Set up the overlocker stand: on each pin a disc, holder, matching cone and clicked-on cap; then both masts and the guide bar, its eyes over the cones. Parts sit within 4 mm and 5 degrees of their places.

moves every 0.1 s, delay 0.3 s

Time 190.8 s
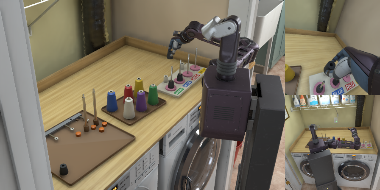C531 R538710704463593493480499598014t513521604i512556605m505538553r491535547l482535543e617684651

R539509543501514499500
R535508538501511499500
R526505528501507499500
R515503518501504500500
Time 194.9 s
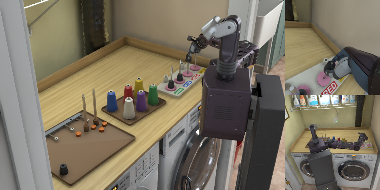C531 R561732731463593504506498600013t513522604i512557605m505538553r491535547l482535543e617689651

R499523498
R499517498
R499513498
R499507498
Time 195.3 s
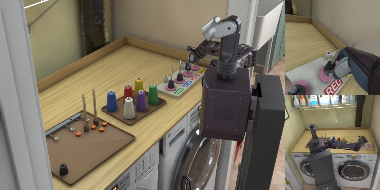C531 R561744731463593504506498600013t513522604i512557605m505538553r491535547l482535543e615692651

hold
hold
Rt500510497i502488497r500501500
Rt500503499i501496499
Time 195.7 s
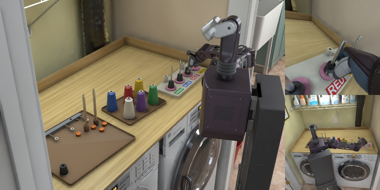C531 R561749731463593504506498600013t513522604i512557605m505538553r491535547l482535543e615693651

Rt500499500i500501500r500499500
Rt501497500i500503500r500499500
Rt501495500i500504500
Rt500489500i500510499m500499504r500500503l500499503
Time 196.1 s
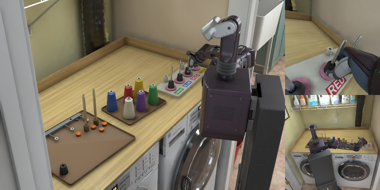C531 R561749731463593504506498600015t513521604i512558605m505538553r492536547l482535543e615693651

Rt499492500i500509500m500498506r500499503
Ri500505500m500498506r500499506l500498505
Rm500500505l500500503
Rm500500504r500499503l500500503
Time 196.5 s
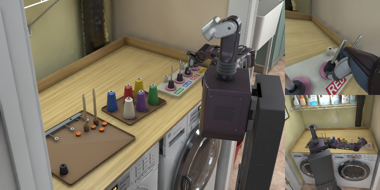C531 R561749731463593504506498600025t513514604i512566605m505537555r492535549l482534544e615693651

R499498499r500500502
R499488499
R499476499r500501502l501499501
R499459498l501499501e505491499
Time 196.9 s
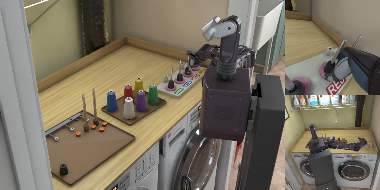C531 R561749731463593504506498600029t512511604i512568605m505536562r492533554l482534549e615693651

R499448498e504490500
R497445497500499500500e502490501
R493449496500497500500
R481461488500494500500
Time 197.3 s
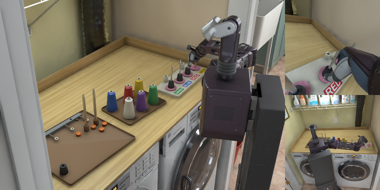C531 R561738731463593504506498600029t512511604i512568605m505536562r492534556l482533550e616690651

R468472481500491500500
R455478473500487500500
R450480470500484500500
R447480468500482500500
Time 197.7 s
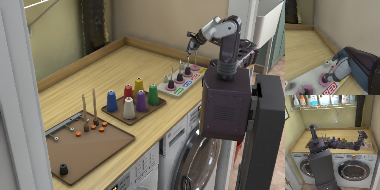C531 R556720727463593501499498600029t512511604i512568605m505536562r492534556l482533550e617686651

R447481468500482500500e482497511
R446481467500481500500e479497512
R447481466500480500500e476496513
R448482464500480500500e476494512
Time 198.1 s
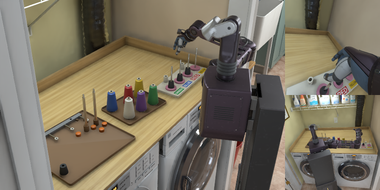C531 R537713716463593493478498598029t512511604i512568605m505536562r492534556l482533550e612684654

R450483462499481500500e473496512
R451485460499482500500e474494511
R452486458500483500500e473493510
R454488456500487500500
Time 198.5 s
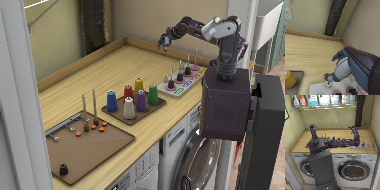C531 R518706703466593484455499589029t512511604i512568605m505536562r492534556l482533550e603682659

R456489454500490500500
R458491451500493500500
R459492449500495500500
R461494448500496500500
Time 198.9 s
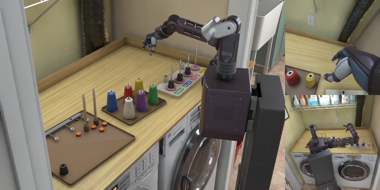C531 R501702687470593478439499579029t512511604i512568605m505536562r492534556l482533550e592679662

R462495447500496500500
R464497446500496501500
R466498444499496501500
R469500443499496500500
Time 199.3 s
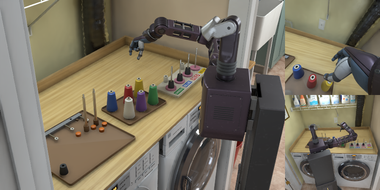C531 R486699668472593477434499575029t512511604i512568605m505536562r492534556l482533550e580676664

R470501443500495500500e461491497
R471503442500495500500e457491494
R471504442500495500500e457490492
R472507442500496500500
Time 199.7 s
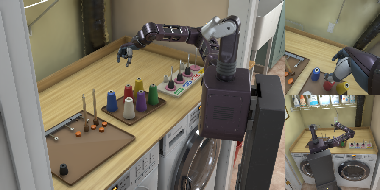C531 R474699647473593475430499572029t512511604i512568605m505536562r492534556l482533550e565674664

R472509443500496500500e455491486
R472512442499496500500e454486481
R473513443499496500500e454484477
R473515443500495500500e454488474
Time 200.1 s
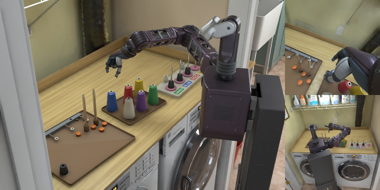C531 R465701628474593474427499568029t512511604i512568605m505536562r492534556l482533550e552671661

R474517444500493500500
R474519444500490501500
R475521445500488501500
R475523446500486501500e465509470
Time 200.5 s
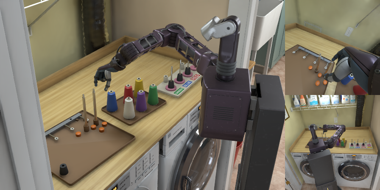C531 R453707604477593472422499563029t512511604i512568605m505536562r492534556l482533550e530666650

R475525447500485500500e467513469
R476526447500484500500e470519469
R477528448500483500500e472524468
R477530449500483501500e474522465
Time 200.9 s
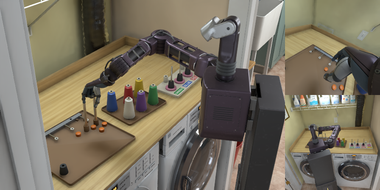C531 R444716584481593468413499549029t512511604i512568605m505536562r492534556l482533550e516669639

R477531449499484501500e475519462
R477532449500484501500
R477531450500485501500
R477530451500487501500
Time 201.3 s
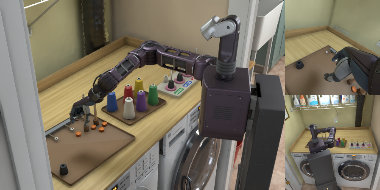C531 R435727565489593465404499529029t512511604i512568605m505536562r492534556l482533550e506677625

R479528454500489500500
R483523463500492501500
R488516473500494501500
R494508486
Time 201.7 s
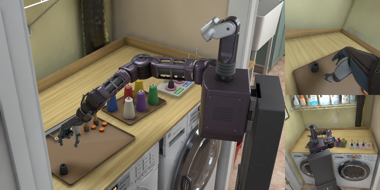C531 R427739546496593463401500512029t512511604i512568605m505536562r492534556l482533550e499686608

hold
hold
R501500500
hold
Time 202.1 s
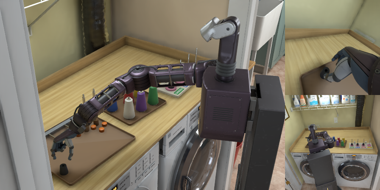C531 R423743539497593463400499506029t512511604i512568605m505536562r492534556l482533550e498690599

hold
hold
R503499500
hold
hold
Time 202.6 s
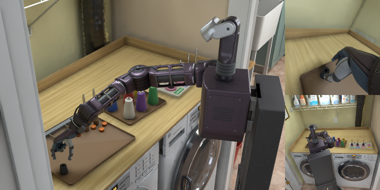C531 R423743539497593463400499506029t512511604i512568605m505536562r492534556l482533550e498690599

R501500499
hold
hold
hold
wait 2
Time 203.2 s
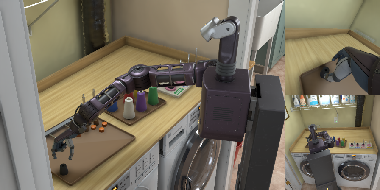C531 R424743539497593463400499506029t512511604i512568605m505536562r492534556l482533550e498690600

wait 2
R501508498
R501516497
R501523496e501511491
R500522495
R501519495
R501514496
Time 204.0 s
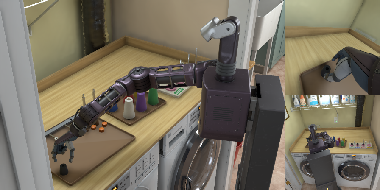C531 R424748539497593463400499506029t512511604i512568605m505536562r492534556l482533550e498692598

R501508498
R501502499499500500500
hold
hold
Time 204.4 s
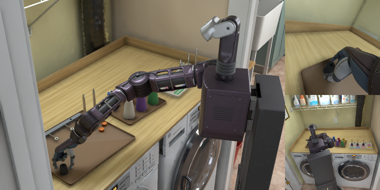C531 R424754538497593463400499506029t512511604i512568605m505536562r492534556l482533550e498696595

hold
Rt500505500i500495500
hold
Rt500505500i500495500
Rt500504500i500495500
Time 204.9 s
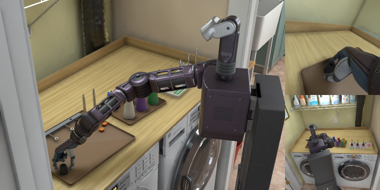C531 R424754538497593462400499506029t512511604i512568605m505536562r492534556l482533550e498696595

Rt500504500i500495500
Ri500495500
Rt500503500i500495500
Rt500504500i500494500
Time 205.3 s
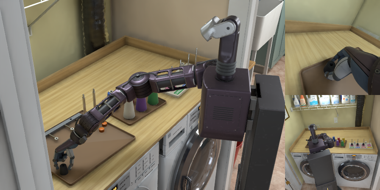C531 R424754538497593462400499506020t513516604i512562605m505536562r492534556l482533550e498696595

Ri500494500
Rt500502500i500496499
Rt500508498i501491497m500500499r500500498l500500499
Rt501514496i502487495m500500497l500500498
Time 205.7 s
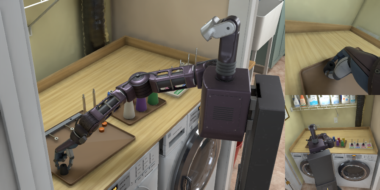C531 R424754538497593462400499506015t513519604i512557606m505536562r492534556l482533550e498696595

R501496499t501515496i502487496r500500497l501500498
R501489499t501516496i502486496m500500497l501500498
R500481505500501500500m500500497r500500498l501500498
R499478514500502500500r500500498l500500498
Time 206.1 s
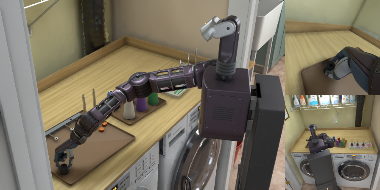C531 R424754538497593462400499506013t513520604i513555605m505536561r492534554l482533549e498696595

R497476529501504500500m500500497r500500498l500500498
R496475543500507500500e504482533
R495473554500510500500m500500498r500500498l500500498e507480538
R495472558500512500500e509480538
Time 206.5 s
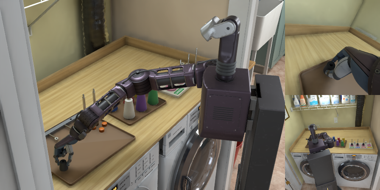C531 R423748541496593462400499508013t513520604i512555605m505536557r492534552l483533546e498692601

R494472558500512500500m500501498r500500498l500501499e510482534
R494472557500513500500
R495472558500514500500
R497473557501514500500m500501499r500501499l500501499
